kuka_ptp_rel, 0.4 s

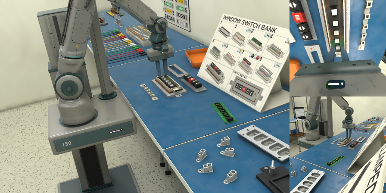R joints -84 16 20 118 -8 46 104, -18 410 47, 0 0 -100, 6 -100 0, 19. Torso joints 401. Base. Camera 1250 28 601, -87 20 -45, 28 95 -12

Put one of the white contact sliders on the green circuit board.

PTP_REL {A1 -0.26, A2 0.94, A3 -0.22, A4 0.82, A5 -0.60, A6 -1.71, A7 0.55}
